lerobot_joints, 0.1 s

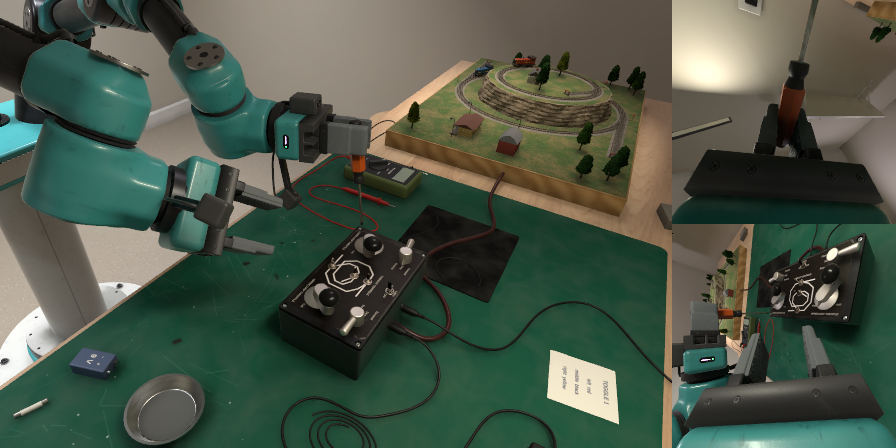R joints -1 63 37 37 47 156, 927 -160 149, 56 66 -50, 25 -71 -66, 44. L joints -21 73 37 54 -44 -64, 964 9 204, 96 26 4, -26 96 -10, 17. Camera 1196 -489 465, -37 71 -60, 87 49 4
{"right_j1.pos": -1.1, "right_j2.pos": 63.4, "right_j3.pos": 36.7, "right_j4.pos": 37.0, "right_j5.pos": 47.2, "right_j6.pos": 156.3, "right_grip.pos": 47, "left_j1.pos": -21.0, "left_j2.pos": 73.2, "left_j3.pos": 37.2, "left_j4.pos": 54.2, "left_j5.pos": -43.8, "left_j6.pos": -63.6, "left_grip.pos": 18}

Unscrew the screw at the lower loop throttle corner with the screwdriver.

{"right_j1.pos": -1.1, "right_j2.pos": 63.4, "right_j3.pos": 36.7, "right_j4.pos": 37.1, "right_j5.pos": 47.2, "right_j6.pos": 156.1, "right_grip.pos": 47, "left_j1.pos": -19.6, "left_j2.pos": 68.9, "left_j3.pos": 47.6, "left_j4.pos": 35.8, "left_j5.pos": -35.7, "left_j6.pos": -48.9, "left_grip.pos": 0}
